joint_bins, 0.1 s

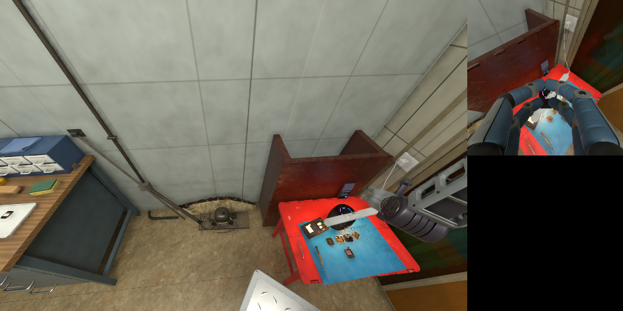R joints 9 37 141 0 -47 90, 762 -82 447, 75 -12 -65, -15 -99 1, 0, tips 18 -7 146, 18 6 146, -18 13 148, -18 -11 148. Torso joints 491. Base. Camera 239 230 965, 61 35 -71, 50 -87 0

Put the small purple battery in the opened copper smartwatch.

131 134 123 126 128 128 0 128 128 128 128 128 128 128 128 128 128 128 128 128 128 128 128
